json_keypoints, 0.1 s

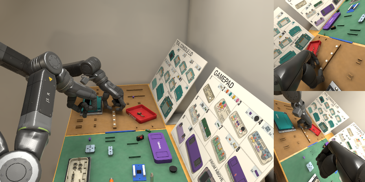R 376 -148 130, 0 0 -100, 98 22 0, 0, tips 21 44 80, 17 47 124, 6 43 74, -10 40 66, -22 38 60. L 532 46 15, 0 0 -100, -80 60 0, 7, tips 18 -31 107, 18 -63 108, 6 -43 74, -10 -40 66, -21 -39 60. Base. Camera 279 -889 538, 33 85 -41, 93 -36 -1
{"right": {"points": [376.6, -148.5, 250.3, 366.6, -150.6, 130.4, 386.1, -146.2, 130.3], "thumb": [21.3, 44.0, 80.3], "index": [17.4, 46.7, 124.2], "middle": [6.4, 43.3, 74.2], "ring": [-9.9, 40.2, 66.1], "little": [-22.1, 38.4, 59.7]}, "left": {"points": [532.7, 45.4, 135.2, 521.6, 53.7, 15.3, 543.1, 37.4, 15.2], "thumb": [17.7, -31.1, 106.9], "index": [18.0, -62.9, 107.6], "middle": [5.9, -43.2, 74.4], "ring": [-9.7, -40.3, 66.4], "little": [-21.3, -39.2, 60.0]}, "base": [0.0, 0.0, 0.000]}

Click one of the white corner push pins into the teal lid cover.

{"right": {"points": [376.6, -148.6, 250.4, 366.8, -150.7, 130.5, 386.3, -146.4, 130.4], "thumb": [22.2, 44.5, 80.2], "index": [17.7, 46.6, 124.0], "middle": [6.6, 43.4, 74.3], "ring": [-9.9, 40.2, 66.4], "little": [-22.2, 38.3, 59.6]}, "left": {"points": [532.4, 45.5, 127.1, 521.3, 54.1, 7.1, 542.9, 37.7, 7.0], "thumb": [17.7, -31.5, 106.1], "index": [17.9, -63.0, 107.5], "middle": [5.7, -43.1, 74.8], "ring": [-9.7, -40.3, 65.8], "little": [-21.1, -39.3, 60.0]}}
